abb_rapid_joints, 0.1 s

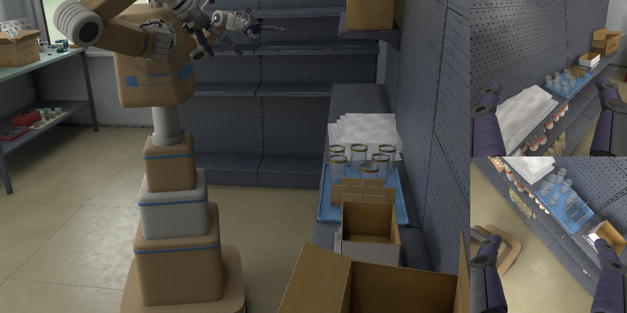R joints 68 128 -9 142 -66 47 -159, 220 -390 477, 58 20 -79, 50 -85 16, 126, tips 0 -74 146, 0 74 147. L joints 20 52 8 127 -55 9 160, 416 208 426, 54 -83 -13, -84 -53 -11, 126, tips 0 75 146, 0 -74 147. Torso joints 538. Base. Camera 198 -1752 723, 3 92 -38, 100 -5 -5
T_ROB_R: MoveAbsJ [68.2,127.6,-9.2,142.1,-65.8,47.4,-158.5], vmax, fine, tool0;
T_ROB_R: g_MoveTo 126.1;
T_ROB_R: Set_thumb [0.0,-74.4,146.1];
T_ROB_R: Set_index [0.0,73.6,146.7];
T_ROB_L: MoveAbsJ [19.8,51.7,8.3,126.8,-55.4,9.2,160.1], vmax, fine, tool0;
T_ROB_L: g_MoveTo 126.1;
T_ROB_L: Set_thumb [0.0,74.6,146.0];
T_ROB_L: Set_index [0.0,-74.1,146.5];
Set_torso [538.1];
Set_base [0.0,0.0,0.0];

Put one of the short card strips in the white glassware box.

T_ROB_R: MoveAbsJ [68.0,127.5,-9.4,141.9,-65.9,47.3,-158.9], vmax, fine, tool0;
T_ROB_L: MoveAbsJ [20.3,51.6,8.0,126.8,-55.5,9.0,160.2], vmax, fine, tool0;
Set_base [29.5,-18.9,0.0];
